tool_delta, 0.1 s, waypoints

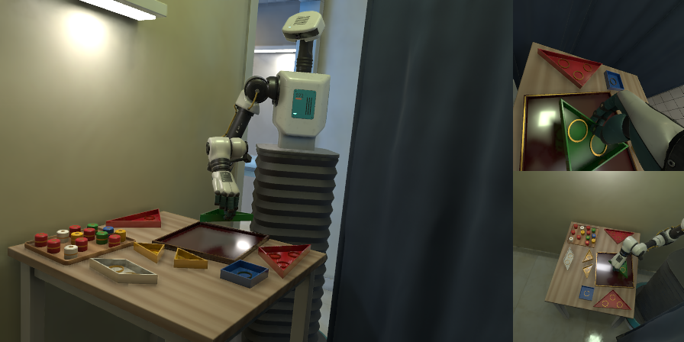R -65 311 1179, -3 100 7, 44 8 -90, 0, tips 16 39 124, 24 53 125, 7 52 125, -10 43 56, -22 42 51. Base. Camera 1206, 1 14 99, 100 -9 0

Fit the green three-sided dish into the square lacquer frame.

R501498500500499500500t501516494i498494498m499494497r500500500l500500500 B492514407
